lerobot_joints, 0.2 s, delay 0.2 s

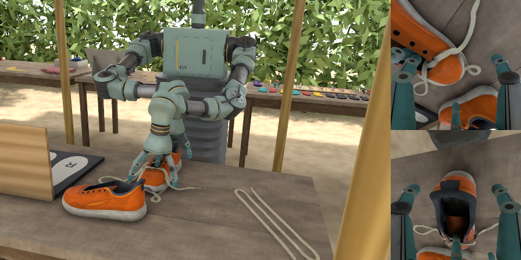R joints 69 12 -89 103 110 -121 80, 408 -11 62, 0 -12 -99, 61 78 -9, 142, tips 0 -82 146, 71 41 147, -68 41 148. L joints 61 2 -56 60 92 -117 -22, 581 -4 58, -1 -11 -99, 30 95 -11, 142, tips 0 81 147, 69 -40 148, -71 -41 146. Torso joints 398. Base. Camera 1478 313 535, -93 -19 -32, -22 97 5
{"right_j1.pos": 68.7, "right_j2.pos": 11.7, "right_j3.pos": -89.1, "right_j4.pos": 102.9, "right_j5.pos": 110.4, "right_j6.pos": -121.2, "right_j7.pos": 80.3, "right_grip.pos": 100, "right_thumb_x.pos": 0.0, "right_thumb_y.pos": -81.8, "right_thumb_z.pos": 146.3, "right_index_x.pos": 70.8, "right_index_y.pos": 41.4, "right_index_z.pos": 146.7, "right_middle_x.pos": -68.3, "right_middle_y.pos": 40.9, "right_middle_z.pos": 147.7, "left_j1.pos": 60.7, "left_j2.pos": 1.9, "left_j3.pos": -55.9, "left_j4.pos": 59.7, "left_j5.pos": 92.2, "left_j6.pos": -116.9, "left_j7.pos": -22.4, "left_grip.pos": 100, "left_thumb_x.pos": 0.0, "left_thumb_y.pos": 81.4, "left_thumb_z.pos": 147.1, "left_index_x.pos": 69.2, "left_index_y.pos": -40.0, "left_index_z.pos": 147.5, "left_middle_x.pos": -71.2, "left_middle_y.pos": -41.1, "left_middle_z.pos": 146.2, "t1.pos": 398.5, "forward.pos": 0.0, "left.pos": 0.0, "turn_left.pos": 0.0}

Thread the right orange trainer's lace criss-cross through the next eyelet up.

{"right_j1.pos": 71.4, "right_j2.pos": 12.2, "right_j3.pos": -88.6, "right_j4.pos": 105.2, "right_j5.pos": 112.6, "right_j6.pos": -120.9, "right_j7.pos": 81.3, "right_grip.pos": 100, "right_thumb_x.pos": 0.0, "right_thumb_y.pos": -82.4, "right_thumb_z.pos": 146.4, "right_index_x.pos": 70.6, "right_index_y.pos": 41.4, "right_index_z.pos": 146.7, "right_middle_x.pos": -77.5, "right_middle_y.pos": 47.3, "right_middle_z.pos": 142.5, "left_j1.pos": 62.8, "left_j2.pos": 2.5, "left_j3.pos": -56.9, "left_j4.pos": 62.4, "left_j5.pos": 96.3, "left_j6.pos": -121.7, "left_j7.pos": -17.6, "left_grip.pos": 100, "left_thumb_x.pos": 0.0, "left_thumb_y.pos": 81.5, "left_thumb_z.pos": 147.1, "left_index_x.pos": 80.3, "left_index_y.pos": -42.1, "left_index_z.pos": 142.4, "left_middle_x.pos": -71.2, "left_middle_y.pos": -41.2, "left_middle_z.pos": 146.2, "t1.pos": 398.5, "forward.pos": -0.2, "left.pos": 0.1, "turn_left.pos": 0.0}
